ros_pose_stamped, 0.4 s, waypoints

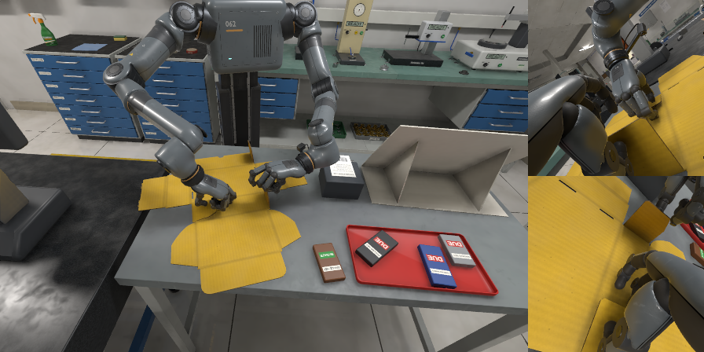R 567 -231 5, -2 -13 -99, 22 97 -13, 28, tips 18 16 108, 27 77 108, 6 44 75, -13 40 67. L 597 -91 67, 7 -57 -82, -10 81 -58, 25, tips 18 -19 106, 27 -77 109, 6 -44 75, -13 -41 67. Base. Camera 1090 -252 584, -71 24 -66, 30 95 3
right_pose: {position: {x: 0.5668, y: -0.2311, z: 0.0051}, orientation: {x: -0.112, y: -0.992, z: 0.064, w: 0.002}}
right_gripper: {position: 0.0280}
right_thumb: {thumb_x: 0.0177, thumb_y: 0.0158, thumb_z: 0.1076}
right_index: {index_x: 0.0267, index_y: 0.0765, index_z: 0.1084}
right_middle: {middle_x: 0.0056, middle_y: 0.0440, middle_z: 0.0751}
right_ring: {ring_x: -0.0131, ring_y: 0.0402, ring_z: 0.0669}
left_pose: {position: {x: 0.5974, y: -0.0908, z: 0.0673}, orientation: {x: -0.058, y: 0.951, z: -0.303, w: 0.018}}
left_gripper: {position: 0.0248}
left_thumb: {thumb_x: 0.0180, thumb_y: -0.0192, thumb_z: 0.1063}
left_index: {index_x: 0.0267, index_y: -0.0772, index_z: 0.1093}
left_middle: {middle_x: 0.0056, middle_y: -0.0438, middle_z: 0.0748}
left_ring: {ring_x: -0.0131, ring_y: -0.0407, ring_z: 0.0671}
base: {forward: 0.0000, left: 0.0000, turn_left: 0.000}

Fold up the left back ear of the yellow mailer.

right_pose: {position: {x: 0.5658, y: -0.2300, z: 0.0238}, orientation: {x: -0.109, y: -0.994, z: 0.023, w: 0.000}}
right_gripper: {position: 0.0346}
right_thumb: {thumb_x: 0.0179, thumb_y: 0.0155, thumb_z: 0.1081}
right_index: {index_x: 0.0276, index_y: 0.0885, index_z: 0.1126}
right_middle: {middle_x: 0.0056, middle_y: 0.0442, middle_z: 0.0750}
right_ring: {ring_x: -0.0131, ring_y: 0.0402, ring_z: 0.0671}
left_pose: {position: {x: 0.5986, y: -0.1285, z: 0.0504}, orientation: {x: -0.061, y: 0.946, z: -0.316, w: 0.021}}
left_gripper: {position: 0.0286}
left_thumb: {thumb_x: 0.0180, thumb_y: -0.0148, thumb_z: 0.1078}
left_index: {index_x: 0.0272, index_y: -0.0770, index_z: 0.1093}
left_middle: {middle_x: 0.0056, middle_y: -0.0438, middle_z: 0.0740}
left_ring: {ring_x: -0.0132, ring_y: -0.0407, ring_z: 0.0672}
base: {forward: 0.0000, left: 0.0000, turn_left: 0.001}
